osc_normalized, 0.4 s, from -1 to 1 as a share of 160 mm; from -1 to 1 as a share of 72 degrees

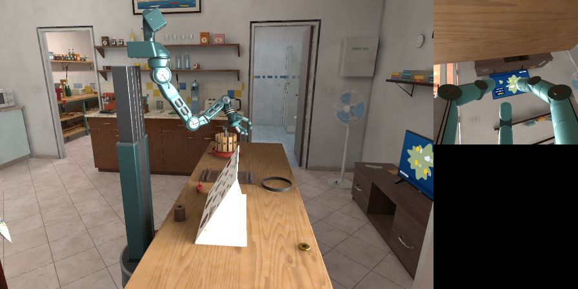R 586 195 229, 71 23 -67, 25 80 55, 36, tips 0 -26 153, 23 13 152, -23 13 152. Base. Camera 530 -1554 635, -8 96 -28, 100 8 0

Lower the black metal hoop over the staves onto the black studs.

[0.299, -0.354, 0.021, 0.267, -0.048, -0.503, 0.51, 0.000, 0.000, 0.000, 0.000, 0.000, 0.000, 0.000, 0.000, 0.000, 0.000, 0.000, 0.000]
